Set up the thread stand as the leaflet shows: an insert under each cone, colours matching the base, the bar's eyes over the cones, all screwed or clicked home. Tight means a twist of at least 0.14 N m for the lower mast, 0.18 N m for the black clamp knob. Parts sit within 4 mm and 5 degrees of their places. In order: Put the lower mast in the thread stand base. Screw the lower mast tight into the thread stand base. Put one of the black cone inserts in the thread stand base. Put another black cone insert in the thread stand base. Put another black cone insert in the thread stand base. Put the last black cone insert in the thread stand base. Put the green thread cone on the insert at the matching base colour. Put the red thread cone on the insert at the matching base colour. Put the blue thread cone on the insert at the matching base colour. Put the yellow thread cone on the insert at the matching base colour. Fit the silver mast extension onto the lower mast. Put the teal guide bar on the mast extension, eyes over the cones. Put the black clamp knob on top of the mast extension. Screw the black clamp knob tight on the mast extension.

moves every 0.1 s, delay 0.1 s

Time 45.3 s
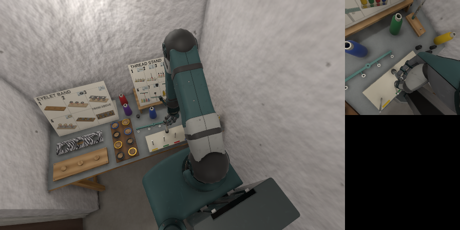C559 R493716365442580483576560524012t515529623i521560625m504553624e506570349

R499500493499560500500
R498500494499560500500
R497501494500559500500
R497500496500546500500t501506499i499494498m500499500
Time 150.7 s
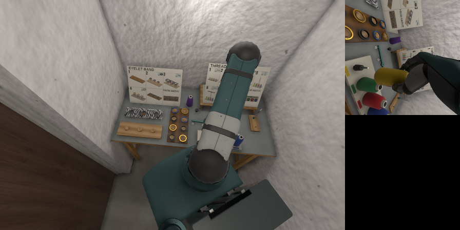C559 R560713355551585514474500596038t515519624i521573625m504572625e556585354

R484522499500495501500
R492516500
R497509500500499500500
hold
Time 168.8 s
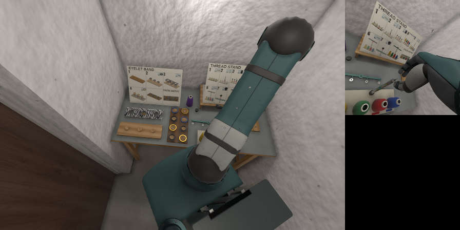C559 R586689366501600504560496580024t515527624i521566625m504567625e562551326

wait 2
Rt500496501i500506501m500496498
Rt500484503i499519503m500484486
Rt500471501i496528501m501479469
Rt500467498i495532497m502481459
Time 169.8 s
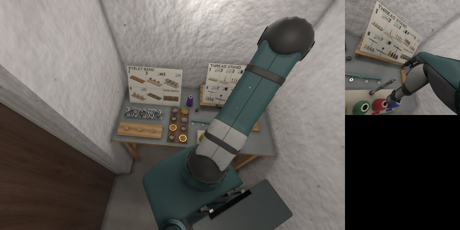C559 R586689366501600504560496580071t515489623i516605624m506544578e562551326

R499499501500499499500t500510501i499495501
R496493507502498498500t500512502i499488502
R491490515506497497500t500515501i500488501
R486503521514496493500t500512500i500487500
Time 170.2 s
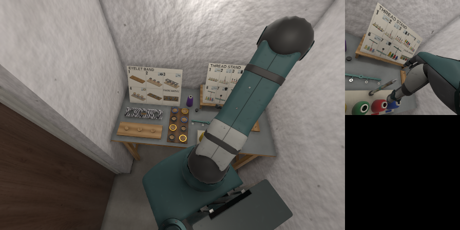C559 R585687369502600507558493581058t515497625i515597625m506544574e560550326

R483522523521495489500t500510500i500489500
R483537521525496488500t500511500i500488500
R484544517525497490500t500512500i500487500
R486549513519498494500t500511500i500488500
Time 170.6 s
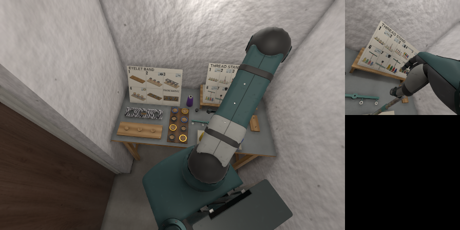C559 R579697379515592536550461577037t515511625i515583625m506544574e565577346

R488552510511498499500t500509500i500493500
R490553509504499503500t500506500i500495500
R491553509499499506500t500502500i500497500
R493550510490500510500
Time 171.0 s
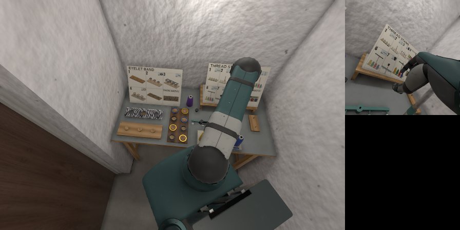C559 R575716384515586549548450572023t515521625i515574625m506544574e566599353

R495546509482500513500t501506499i501492499m500500499
R496541508478500514500t500504499i500497499m499500500
R497536507478500513500t500501500i499500500m500500501
R498531506482500510500m500500501
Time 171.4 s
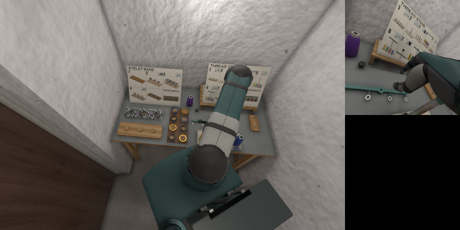C559 R572740387498597525555481581015t515525624i516568625m506544574e563607356

R498527504487500507500i500502501
R498520502492500504500
R499513501
R499506500499500501500
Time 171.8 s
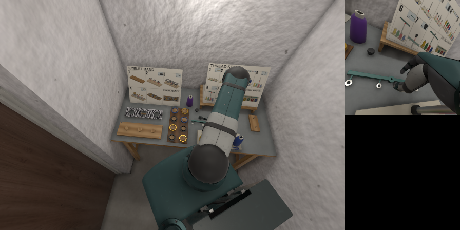C559 R570750388489599508556500583019t515523625i515571626m506544574e562611356

R500501500
hold
hold
R502508504
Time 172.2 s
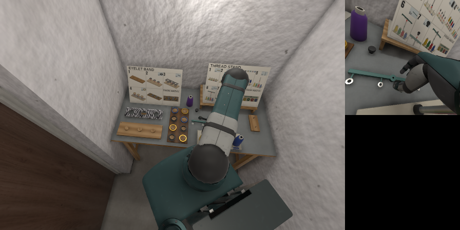C559 R570751388488599508556500583019t515523625i516571626m506544574e562611356

R503517509
R503522509
R502523508
R500519505
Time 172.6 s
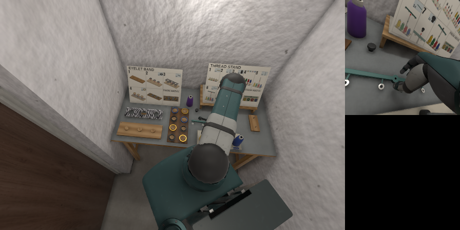C559 R571760392488599507556501583019t515523625i516571626m506544574e562620356

R499513502
R500507500
hold
R500500500
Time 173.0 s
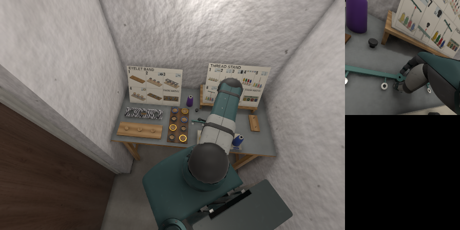C559 R571764392488599508556500583019t515523625i516570626m506544574e561624356

Rt500506500i500494500
hold
Rt500506500i500494500
Rt500505500i500494500
Rt500505500i500494500
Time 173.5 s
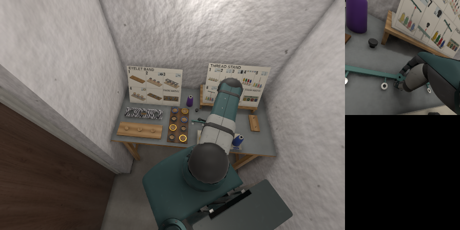C559 R571763392488599508556500583011t515528625i516565626m506544574e561624356

Rt500505500i500498500
Rt500506498i501493498m500500499
Rt501511496i502487495m500500497
Rt501516494i502482493
Ri502484494m500500497
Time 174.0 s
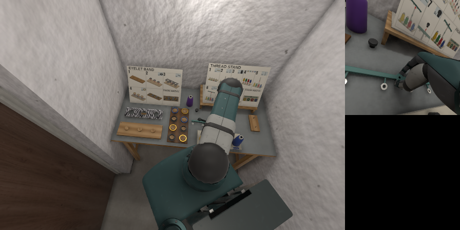C559 R571764392488599508556500583008t515529624i515561625m506544572e561624356

Rt501517495m500500497
Rm500500497
Rm500500497
hold
Rm500500497
